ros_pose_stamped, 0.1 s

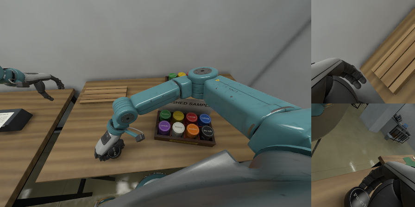R 306 97 51, 0 0 -100, -26 97 0, 48, tips 15 15 124, 21 78 126, 4 78 125. L 657 316 143, 0 0 -100, -92 38 0, 65, tips 15 -7 125, 22 -87 125, 4 -86 125. Base. Head -20 51. Camera 140 -26 515, 58 -22 -78, -35 -94 0
right_pose: {position: {x: 0.3058, y: 0.0973, z: 0.0506}, orientation: {x: -0.131, y: 0.991, z: 0.000, w: 0.000}}
right_gripper: {position: 0.0482}
right_thumb: {thumb_x: 0.0151, thumb_y: 0.0151, thumb_z: 0.1245}
right_index: {index_x: 0.0213, index_y: 0.0781, index_z: 0.1255}
right_middle: {middle_x: 0.0041, middle_y: 0.0783, middle_z: 0.1251}
left_pose: {position: {x: 0.6574, y: 0.3158, z: 0.1433}, orientation: {x: 0.556, y: -0.831, z: 0.001, w: 0.002}}
left_gripper: {position: 0.0645}
left_thumb: {thumb_x: 0.0153, thumb_y: -0.0068, thumb_z: 0.1246}
left_index: {index_x: 0.0216, index_y: -0.0867, index_z: 0.1255}
left_middle: {middle_x: 0.0042, middle_y: -0.0860, middle_z: 0.1253}
base: {forward: 0.0000, left: 0.0000, turn_left: 0.000}
head: {pan: -0.352, tilt: 0.898}

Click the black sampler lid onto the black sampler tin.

right_pose: {position: {x: 0.3058, y: 0.0974, z: 0.0768}, orientation: {x: -0.131, y: 0.991, z: 0.000, w: 0.001}}
right_gripper: {position: 0.0331}
right_thumb: {thumb_x: 0.0160, thumb_y: 0.0248, thumb_z: 0.1234}
right_index: {index_x: 0.0210, index_y: 0.0707, index_z: 0.1245}
right_middle: {middle_x: 0.0041, middle_y: 0.0759, middle_z: 0.1247}
left_pose: {position: {x: 0.6573, y: 0.3155, z: 0.1434}, orientation: {x: 0.556, y: -0.831, z: 0.001, w: 0.002}}
left_gripper: {position: 0.0647}
left_thumb: {thumb_x: 0.0153, thumb_y: -0.0069, thumb_z: 0.1246}
left_middle: {middle_x: 0.0043, middle_y: -0.0861, middle_z: 0.1253}
base: {forward: 0.0000, left: -0.0001, turn_left: 0.000}
